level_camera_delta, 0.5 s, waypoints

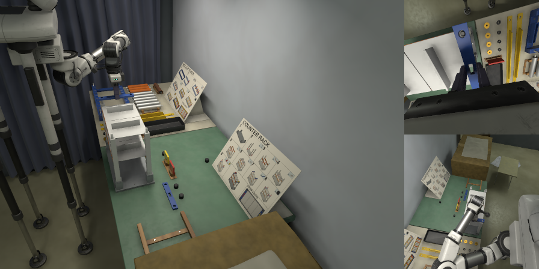R -386 591 1219, 0 100 0, -40 0 92, 23. Base. Camera 908, 3 55 84, 100 -6 0

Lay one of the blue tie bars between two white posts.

R500514500500500500477 B500500500
